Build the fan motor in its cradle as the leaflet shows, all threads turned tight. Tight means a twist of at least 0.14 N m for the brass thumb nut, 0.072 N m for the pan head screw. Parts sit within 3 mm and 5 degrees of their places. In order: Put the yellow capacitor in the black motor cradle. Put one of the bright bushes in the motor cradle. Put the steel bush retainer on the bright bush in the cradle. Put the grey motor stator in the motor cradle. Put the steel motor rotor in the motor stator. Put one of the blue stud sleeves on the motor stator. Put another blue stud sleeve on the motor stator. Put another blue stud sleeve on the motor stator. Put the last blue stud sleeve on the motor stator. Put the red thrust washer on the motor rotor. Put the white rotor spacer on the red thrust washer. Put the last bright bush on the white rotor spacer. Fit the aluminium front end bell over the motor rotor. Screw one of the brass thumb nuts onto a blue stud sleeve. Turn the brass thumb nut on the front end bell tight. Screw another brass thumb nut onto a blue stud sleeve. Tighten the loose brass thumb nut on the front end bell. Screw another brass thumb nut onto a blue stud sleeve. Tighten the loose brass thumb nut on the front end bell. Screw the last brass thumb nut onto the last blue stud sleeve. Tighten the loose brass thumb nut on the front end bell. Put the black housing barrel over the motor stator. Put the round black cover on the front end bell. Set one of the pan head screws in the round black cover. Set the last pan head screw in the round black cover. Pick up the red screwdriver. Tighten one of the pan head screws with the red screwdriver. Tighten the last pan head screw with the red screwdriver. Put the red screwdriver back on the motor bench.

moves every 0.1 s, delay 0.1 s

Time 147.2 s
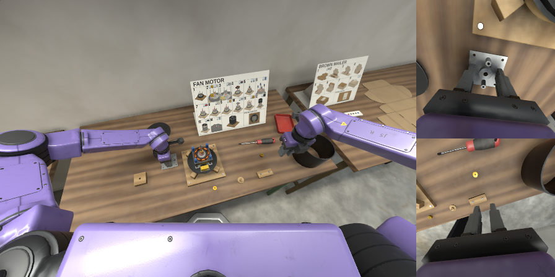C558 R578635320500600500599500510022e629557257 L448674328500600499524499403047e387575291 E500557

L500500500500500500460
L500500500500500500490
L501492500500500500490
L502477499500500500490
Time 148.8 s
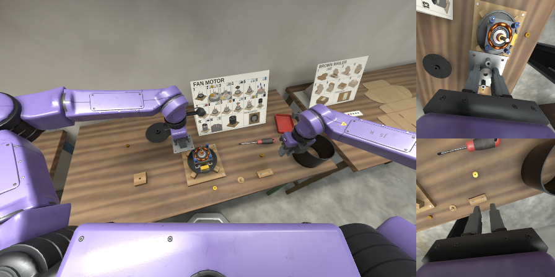C558 R578635320500600500599500510022e629557257 L475622326499600500525500403028e396553296 E500557

L549483495
L535503496
L521514497
L510514499
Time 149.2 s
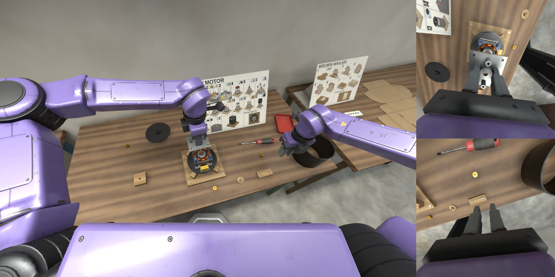C558 R578635320500600500599500510022e629557257 L490617324500600500526500403028e408550302 E500557

hold
hold
hold
hold
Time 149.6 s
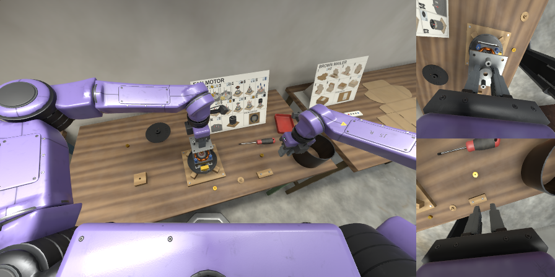C558 R578635320500600500599500510022e629557257 L492620324500600500526500403028e411552304 E500557

hold
hold
L499506499
L500512499501501501500
L500514499
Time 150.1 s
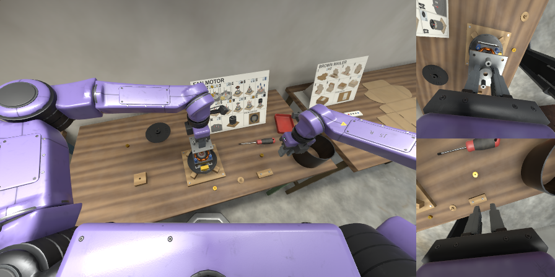C558 R578635320500600500599500510022e629557257 L492621324500600500526500403028e411552304 E500557

L500512499
L500509499
L500508499
L500507500
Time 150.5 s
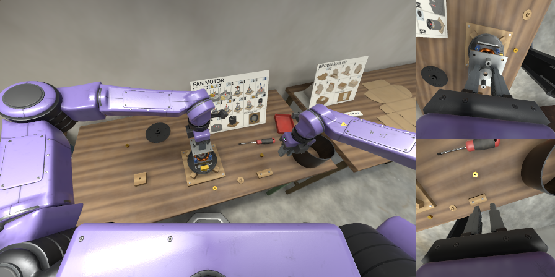C558 R578635320500600500599500510022e629557257 L492625324499600501525501403028e412553304 E500557

L500506500
hold
hold
hold
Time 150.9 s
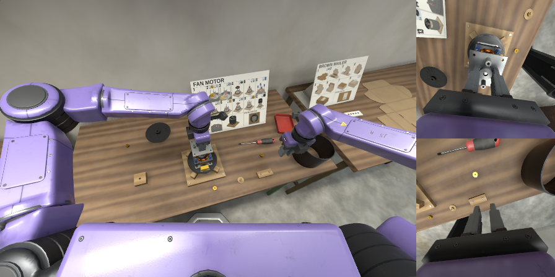C558 R578635320500600500599500510022e629557257 L492627324499600501525501403028e412554305 E500557

hold
L500506500
L500512500
L499516500
L499517499
L499514499
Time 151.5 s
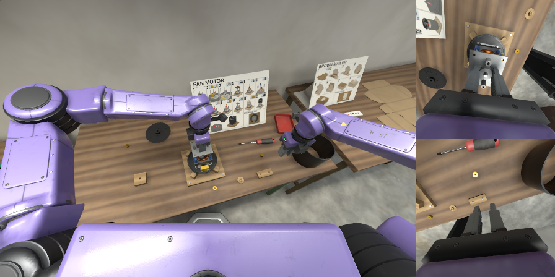C558 R578635320500600500599500510022e629557257 L492629324499600501525501403028e412556305 E500557

L500511499
L500508500
L500507500
L500506500
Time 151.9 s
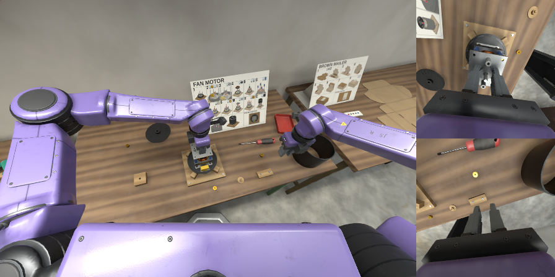C558 R578635320500600500599500510022e629557257 L492633324499600501525501403028e412558306 E500557

L500505500
L500503500
L500502500
hold
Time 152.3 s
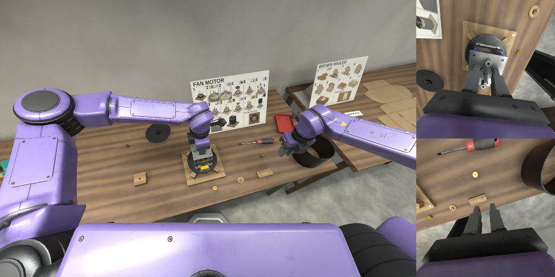C558 R578635320500600500599500510022e629557257 L492635324499600501525501403028e413559306 E500557

hold
hold
L500502500
L500504500
L500506500
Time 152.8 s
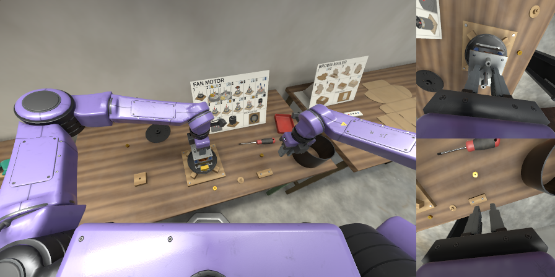C558 R578635320500600500599500510022e629557257 L492636324499600501525501403028e413559306 E500557

L500506500
hold
hold
hold
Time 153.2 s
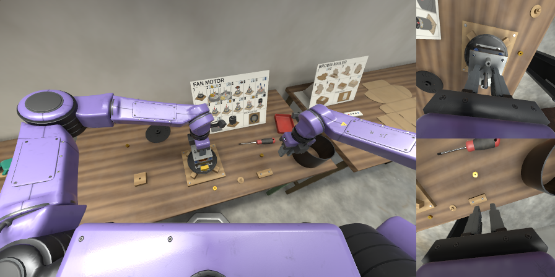C558 R578635320500600500599500510022e629557257 L492637324500600501525501403028e413560306 E500557

R489504496500492500514 L499501500500500500510
R476509491500484500500
R462514486500474500500
R453517483500468500500 L499498500
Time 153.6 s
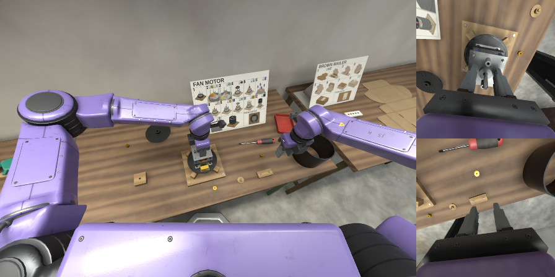C558 R576636319500600500599500516036e629556258 L491637324500600501525501403038e413560306 E500557

R448519481500465500500 L499486500
R447520480500463500500 L500471500
R446520479500463501500 L499456500
R446520479500462501500 L496450501
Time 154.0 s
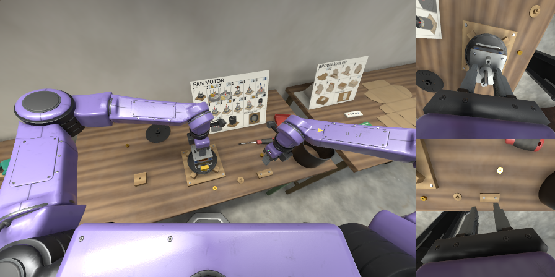C558 R562642314501600500587499548036e623552269 L491635324500600501525501403038e412558306 E500557

R445520479500463501500 L484459503
R445520479500462501500 L470473505
R444520479500463501500 L452489509
R444520479500462501500 L439501512
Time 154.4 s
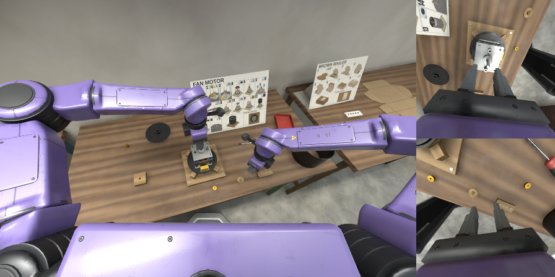C558 R545648308501600500562499578036e612549284 L488622325500600501525501403038e408552303 E500557

R444520479500462501500 L431507514
R445520479500462501500 L427510515
R445520479500463501500 L426511515
R445521479500463501500 L425512515e456512462
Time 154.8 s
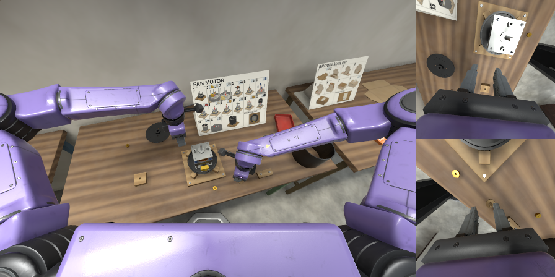C558 R529654301501600500527499596036e597550298 L469622329500600501525501403038e394552294 E500557

R448522479499465501500 L425512515
R452524481499467501500 L425513515
R463527486500475501500 L425512515
R476529490500483501500 L425512514
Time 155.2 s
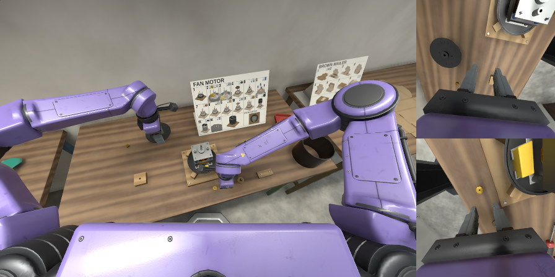C558 R514661295501600500489500599036e579555307 L446626334500600501525501403038e381556283 E500557

R488523495 L425512515
R495514497 L425511515
L425511515
L425512515
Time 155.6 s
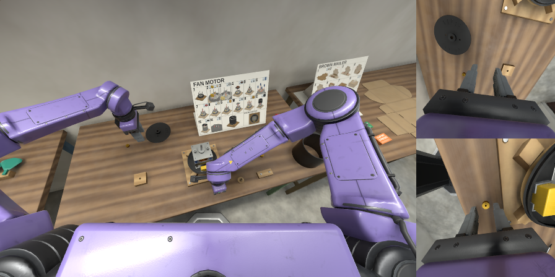C558 R507668293500600500475500597036e570560309 L423630339500600501525501403038e374559272 E500557

L425512515
L427511515
L435510513
L447508511
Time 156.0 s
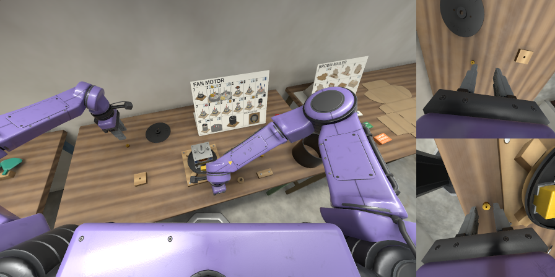C558 R507669293500600500475500597036e570561309 L401633343500600500525500403038e371561267 E500557

L465505507
hold
hold
hold
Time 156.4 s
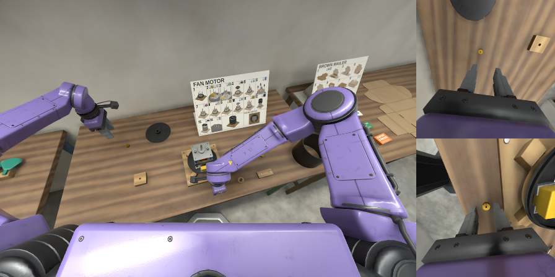C558 R507669293500600500475500597036e570561309 L387635346500600500525500403038e370562266 E500557

hold
R500508501 L500500500
R500516501
R500518501
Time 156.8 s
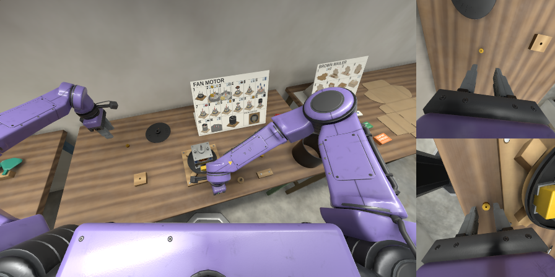C558 R507670293500600500475500597036e570561309 L386635346500600501525501403038e370562266 E500557

R500515500
R500509500
hold
hold
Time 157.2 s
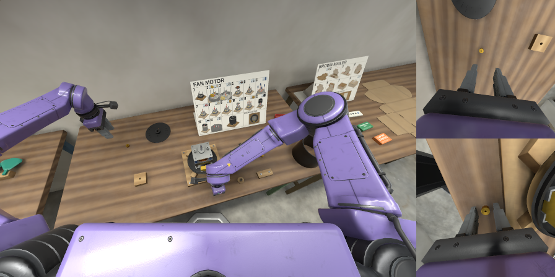C558 R507674293500600500475500597036e568564310 L386635346500600501525501403038e370562266 E500557

hold
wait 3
R500500500500500500464
hold
hold
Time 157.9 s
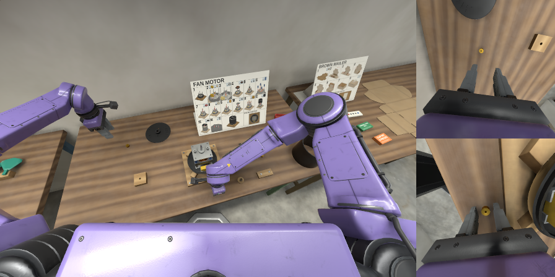C558 R507674293500600500475500597028e568565310 L386635346500600501525501403038e370562266 E500557

hold
R500492500500499500500
R500478502500496500500
R499463506500486500500
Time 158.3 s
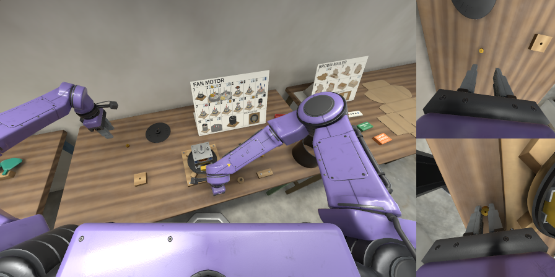C558 R507674293500600500474500597017e568565310 L386635346500600501525501403038e370562266 E500557

R498451512500472500500
R496445517500457500500
R495442522500445500500
R494441525500438499500
